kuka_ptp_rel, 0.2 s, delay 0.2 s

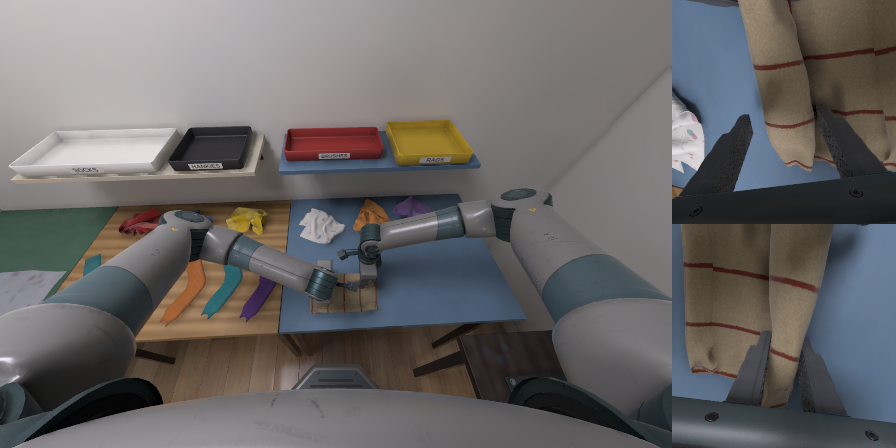R joints 68 25 -113 99 66 -62 -7, 481 -96 16, -5 3 -100, 100 1 -5, 28. L joints 60 19 -115 112 22 -80 22, 481 29 35, 45 -3 -89, -89 0 -45, 71. Torso joints 868. Base. Head 0 52. Camera 132 0 806, 62 0 -79, 0 -100 0

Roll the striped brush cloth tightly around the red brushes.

R: GRIP(26.3)
L: PTP_REL {A1 1.26, A2 -0.14, A3 1.67, A4 -4.56, A5 11.27, A6 4.11, A7 -6.98}
L: GRIP(68.0)
